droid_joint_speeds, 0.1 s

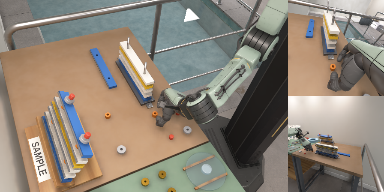R joints -38 8 80 -39 -107 146, 489 120 20, 36 -11 -93, -28 -96 0, 24, tips 22 26 129, 22 86 130, 8 52 90, -13 48 80. Torso joints 772. Base. Camera 733 692 812, -20 -63 -75, -98 20 9

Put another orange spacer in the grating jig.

[0.07, 0.05, -0.22, 0.01, 0.18, 0.05, 0.85, 0.000, 0.000, 0.000, 0.000, 0.000, 0.000, 0.000, 0.000, 0.000, 0.000, 0.000, 0.000, 0.000, 0.000, 0.000, 0.00]
